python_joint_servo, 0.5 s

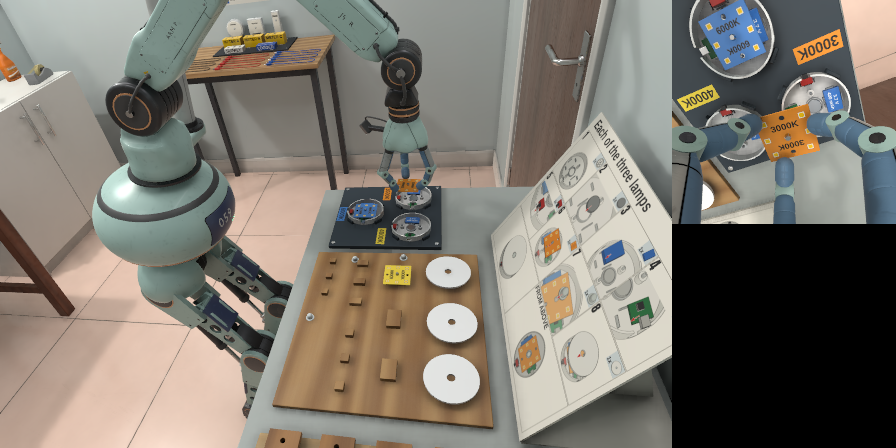R joints -2 33 96 -1 43 -37, 507 22 86, -1 0 -100, 77 64 -1, 44, tips 0 -30 146, 27 15 147, -25 15 147. Torso joints 264. Base. Camera 596 -784 617, -25 75 -61, 97 20 -14
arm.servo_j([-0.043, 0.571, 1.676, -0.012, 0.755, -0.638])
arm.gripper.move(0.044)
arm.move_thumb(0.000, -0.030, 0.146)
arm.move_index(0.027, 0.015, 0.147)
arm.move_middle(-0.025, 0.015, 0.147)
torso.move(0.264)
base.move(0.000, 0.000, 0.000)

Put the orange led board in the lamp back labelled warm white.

arm.servo_j([-0.099, 0.660, 1.631, -0.022, 0.713, -0.637])
arm.gripper.move(0.029)
arm.move_thumb(0.000, -0.014, 0.140)
arm.move_index(0.007, 0.004, 0.138)
arm.move_middle(-0.006, 0.004, 0.138)
